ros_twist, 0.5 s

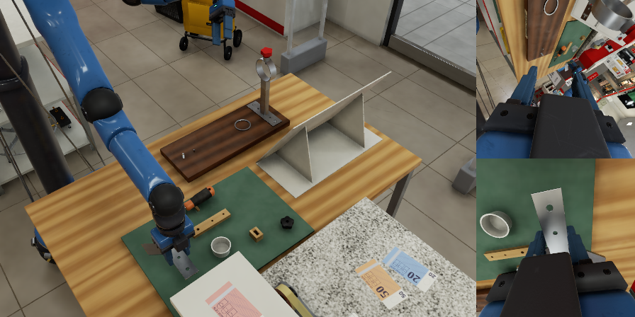R 246 -785 80, 0 0 -100, -96 -29 0, 40. L 586 -146 280, -26 -73 -63, 35 -68 65, 62. Base. Camera 195 -1420 1073, 23 66 -72, 94 -34 -1

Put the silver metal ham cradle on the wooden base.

right_twist: {linear: {x: 0.060, y: 0.154, z: 0.007}, angular: {x: 0.00, y: 0.00, z: -0.47}}
right_gripper: {position: 0.001}
left_twist: {linear: {x: 0.000, y: 0.000, z: 0.000}, angular: {x: 0.00, y: 0.00, z: 0.00}}
left_gripper: {position: 0.062}
cmd_vel: {linear: {x: 0.000, y: 0.000}, angular: {z: 0.000}}
